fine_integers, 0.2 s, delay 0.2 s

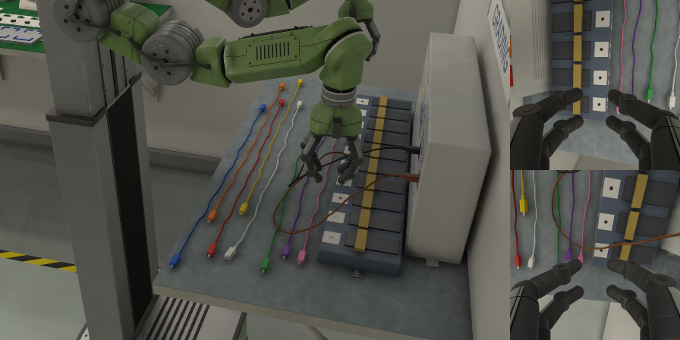R 462 -205 191, 0 1 -100, 99 15 0, 28, tips 19 -22 146, 18 22 147, -18 22 147, -18 -22 146. L 464 381 189, 21 -19 -96, -98 0 -22, 28, tips 18 22 146, 18 -22 147, -18 -22 147, -18 22 147. Base. Camera 535 -1162 816, -19 81 -55, 97 24 2
46246,-20544,19065,-20435,-23819,-90,2817,1881,-2227,14646,1842,2190,14660,-1842,2155,14677,-1842,-2214,14626,46382,38120,18916,-21665,22072,-4546,2784,1809,2166,14611,1842,-2218,14652,-1842,-2180,14661,-1842,2189,14680,0,0,0

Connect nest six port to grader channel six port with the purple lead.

45338,-22120,19071,-22165,-22325,118,2819,1881,-2282,14649,1842,2241,14665,-1842,2177,14679,-1842,-2223,14620,45539,41306,18896,-22128,22229,-254,2770,1809,2129,14613,1842,-2249,14648,-1842,-2124,14646,-1842,2181,14684,0,0,0
